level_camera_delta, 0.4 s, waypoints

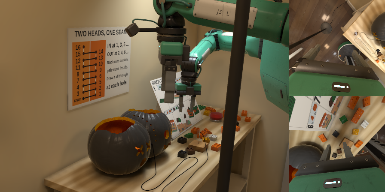R 212 423 1517, -1 100 0, 99 1 16, 41. L 63 182 801, 0 100 0, -1 0 100, 110. Base. Camera 1345, 1 24 97, 100 -5 0

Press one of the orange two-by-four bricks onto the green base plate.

R584579577500549500500 L500500500 B500500500
